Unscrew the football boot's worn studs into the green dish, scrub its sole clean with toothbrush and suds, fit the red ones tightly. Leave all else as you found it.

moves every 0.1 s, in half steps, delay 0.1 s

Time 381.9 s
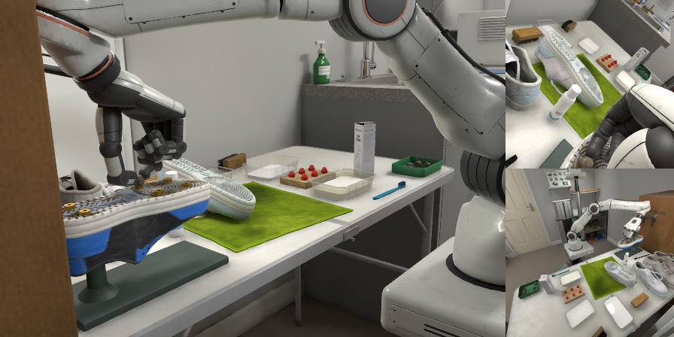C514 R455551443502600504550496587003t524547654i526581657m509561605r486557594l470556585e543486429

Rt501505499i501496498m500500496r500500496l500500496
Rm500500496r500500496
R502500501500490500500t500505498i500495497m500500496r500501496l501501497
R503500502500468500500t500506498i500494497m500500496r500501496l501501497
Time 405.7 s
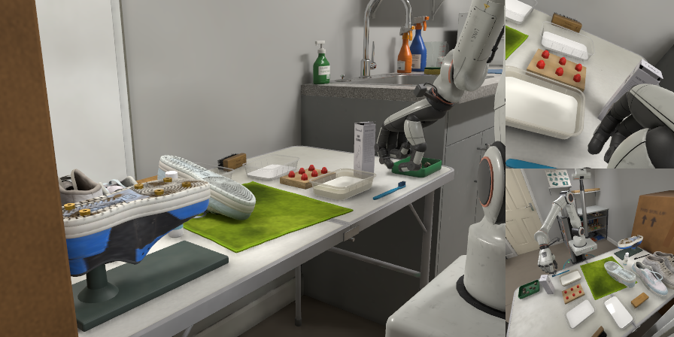C514 R591579550489599494451500587008t524545655i525588656m509561605r486557594l469556585e603463440

R498552499
R498542499
R498532499
R500520500
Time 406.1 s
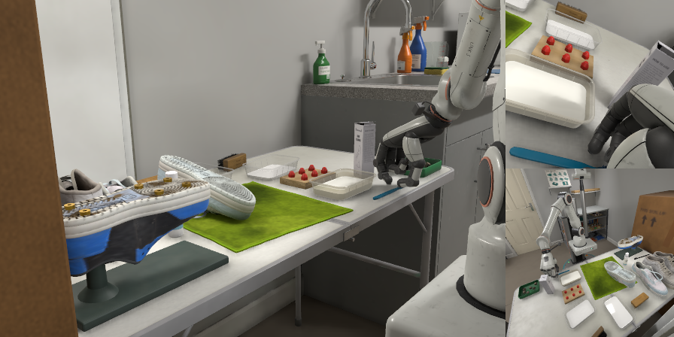C514 R590590550489599493451500587008t524545655i525588656m509561605r486557594l469556585e604465447

R501508498
hold
hold
hold
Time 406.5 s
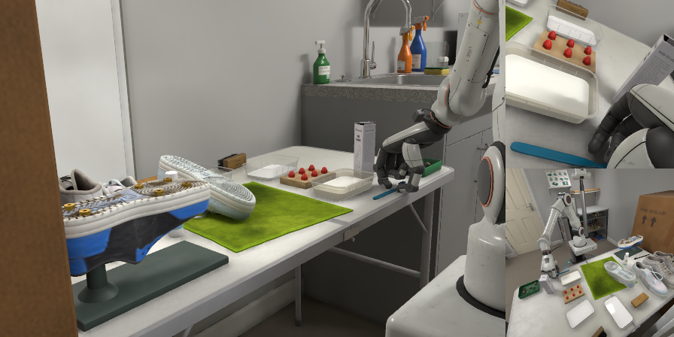C514 R590592550489599494451500587008t524546654i525588656m509561605r486557594l469556585e604465448

Rt500504500i500495500
hold
Ri501495500
Rt500503500i501495500
hold
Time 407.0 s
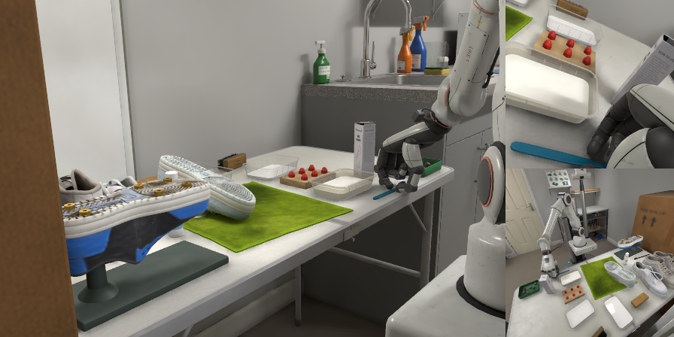C514 R590592550489599494451500587001t524550654i526582656m509561605r486557594l469556585e604465448

Rt500503500i500495500
Rt500503500i500495500
Rt500499500i499500500
Rt501502498i501497498m500500499r500500499l501500498
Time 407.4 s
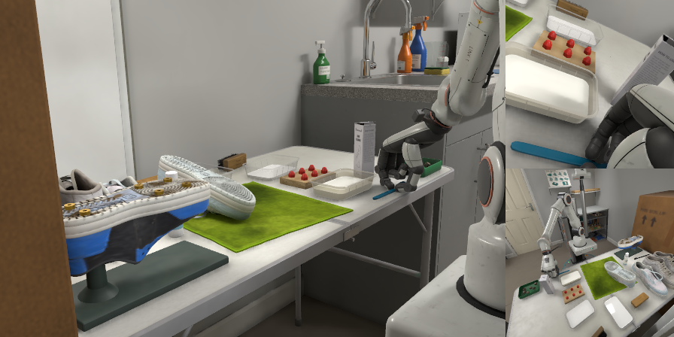C514 R590591550489599494451500587000t524552655i526579657m509561605r486557594l469556585e604465448

Rm500500496r500500497l501500497
Rt500504499r500500496l501500496
Ri500497499m500500496r500501496l500501497
Rl500501498
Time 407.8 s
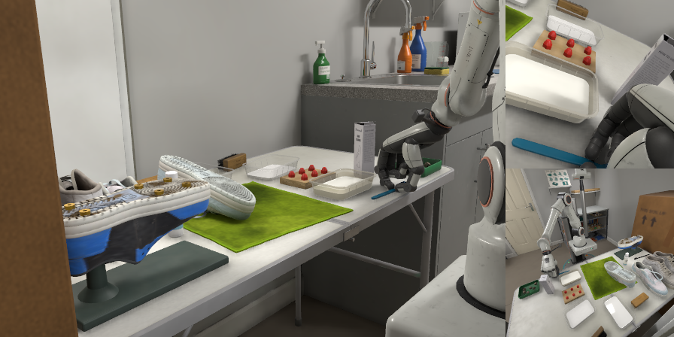C514 R590592550489599494451500587000t525552654i527579656m509561601r486557590l470556581e604465448

Rm500501498
R500498500l500500499
R500494500
R498488499
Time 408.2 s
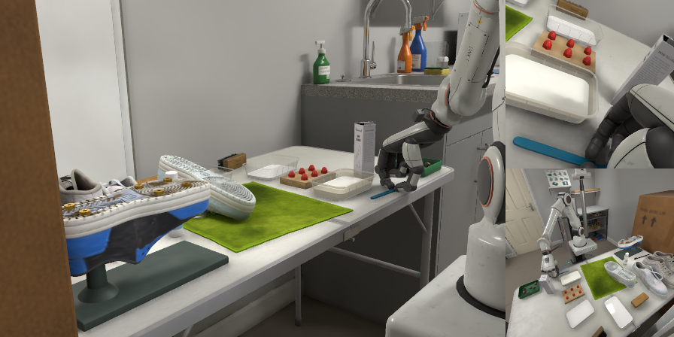C514 R590591550489599494451500587000t524552654i526578656m509562599r486558588l470557580e604465448

R498482499
R500472500t501504498i501496498m500500499r499501498l501500499
R500464500t501505498i501495498m500500498l501500498
R500458500m500500497r500501497
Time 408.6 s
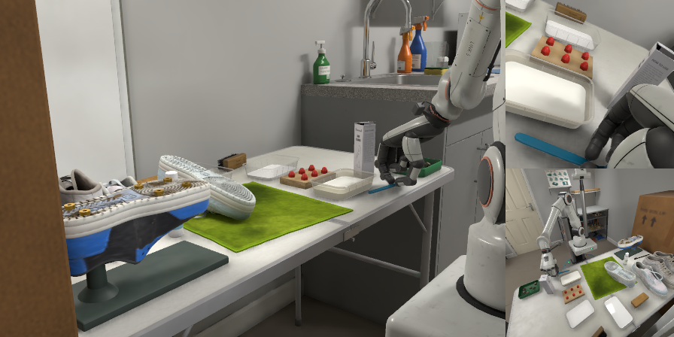C514 R590587550489599494451500587000t524553654i526578656m509562598r486558587l470557579e604464446

R498456499t501506497i501494497m500500497l500501498
R499468497t501507497i501493497m500500497r500501498l500501498
R501484498t501508496r500501498
Rt501509496i501492496m500500498r499501498l501500498
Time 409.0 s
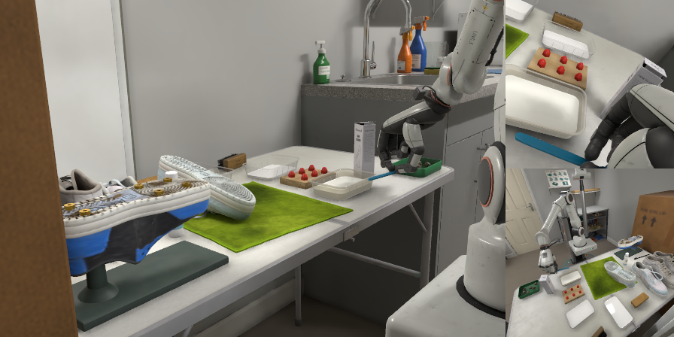C514 R590579550489599494451500587000t524553655i526578657m509563594r486560584l469558576e603463441

R500500500
Rt501510496i502490495m500501498r500501498l500501498
hold
Rt501511495i502489494m500501497r500501497l500501498
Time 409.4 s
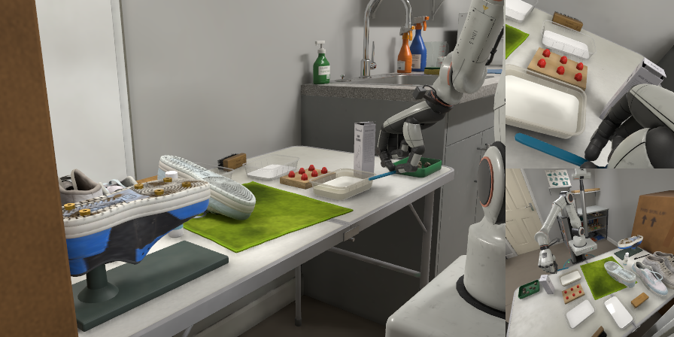C514 R590579550489599494451500587000t524553655i526578657m509563592r486560582l469558574e603463441

R500500500t501508496i501492496
Rt501505497i501495497m500500498
R500500500
hold
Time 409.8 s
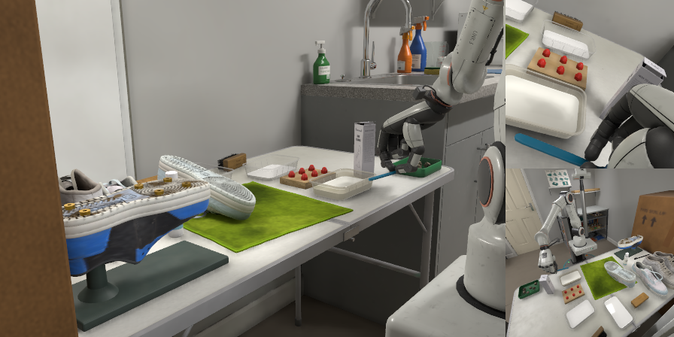C514 R590579550489599494451500587000t524553655i526578657m509564590r486561580l469559573e603463441

hold
R477482481500492500500
R452468459501482498500
R430464438501474498500t501507497i501494497
